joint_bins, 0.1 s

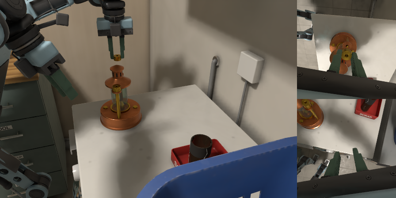R joints 152 54 -96 136 -82 84 40, 396 -189 260, 41 7 -91, 63 -75 22, 31. L joints 135 30 -93 97 -72 95 163, 490 122 224, 0 0 -100, 99 10 0, 24. Torso joints 416. Base. Camera 553 -681 537, 5 85 -52, 100 -6 -1

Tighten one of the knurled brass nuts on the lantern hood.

128 128 128 128 128 128 128 73 125 128 126 130 125 125 129 30 128 128 128 128
